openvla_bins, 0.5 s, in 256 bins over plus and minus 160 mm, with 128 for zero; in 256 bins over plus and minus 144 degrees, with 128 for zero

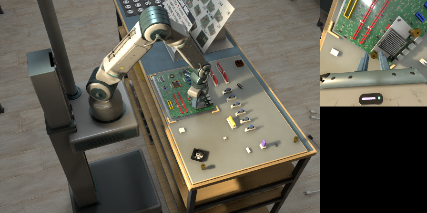R 171 -18 1590, 0 66 75, 53 -64 56, 27. Base. Camera 1257, -1 -66 -75

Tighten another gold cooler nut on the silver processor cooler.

128 128 128 128 128 128 0 128 128 128
